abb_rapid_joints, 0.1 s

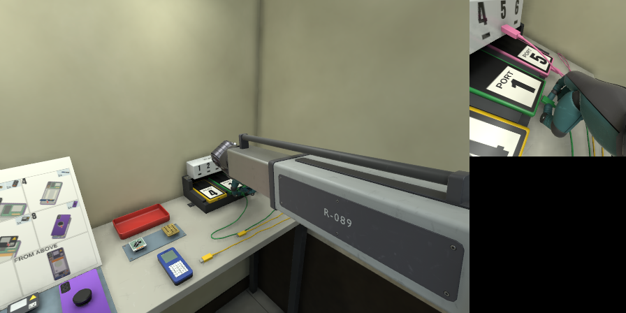R joints -3 81 187 -33 -71 97, 773 -48 789, 17 11 -98, 15 -99 -8, 0, tips 16 37 103, 19 59 104, 7 32 74, -8 28 67, -17 30 58. Torso joints 594. Base. Camera 54 288 1253, 86 -37 -36, -40 -92 -1
MoveAbsJ [-3.3,81.1,187.3,-33.2,-71.2,96.9], vmax, fine, tool0;
g_MoveTo 0.0;
Set_thumb [16.1,37.4,102.6];
Set_index [18.8,58.8,103.9];
Set_middle [6.7,31.6,73.5];
Set_ring [-7.8,27.9,67.0];
Set_little [-16.7,30.4,58.1];
Set_torso [593.8];
Set_base [0.0,0.0,0.0];

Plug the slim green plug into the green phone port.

MoveAbsJ [-3.3,81.2,191.8,-33.2,-71.0,96.5], vmax, fine, tool0;
Set_thumb [19.9,53.1,92.6];
Set_index [23.4,40.6,90.6];
Set_middle [6.7,31.6,70.5];
Set_ring [-7.9,27.5,64.9];
Set_little [-16.5,31.2,57.4];
Set_base [0.2,0.0,0.0];
